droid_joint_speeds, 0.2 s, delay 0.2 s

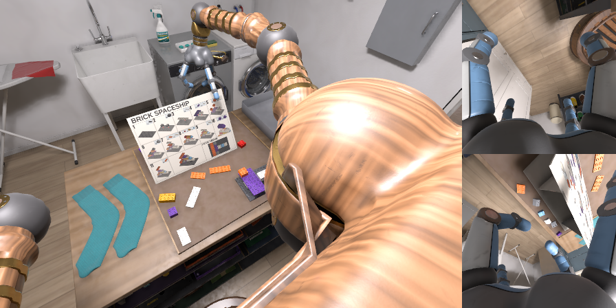R joints 55 95 -101 46 113 -86 -91, 782 -641 1131, 3 21 -98, 18 96 21, 48, tips 0 -35 165, 146 0 158, 0 33 164, -145 0 158. L joints -28 76 88 116 -79 -98 3, 554 475 1067, 0 0 -100, 0 -100 0, 195, tips 0 110 179, 110 0 179, 0 -110 179, -110 0 179. Torso joints 427. Base. Head -50 48. Camera 89 -63 1669, 43 -50 -75, -76 -65 0

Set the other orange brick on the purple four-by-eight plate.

[-0.07, -0.17, 0.03, -0.26, -0.25, 0.10, -1.02, 0.80, 0.000, 0.000, 0.000, -0.006, 0.000, 0.004, 0.000, -0.022, -0.014, 0.009, 0.000, 0.006, 0.00, 0.00, 0.00, -0.01, 0.00, 0.00, 0.00, 0.00, 0.000, 0.000, 0.000, 0.000, 0.000, 0.000, 0.000, 0.000, 0.000, 0.000, 0.000, 0.000, 0.000, 0.000, 0.000, 0.00, 0.00, 0.00]
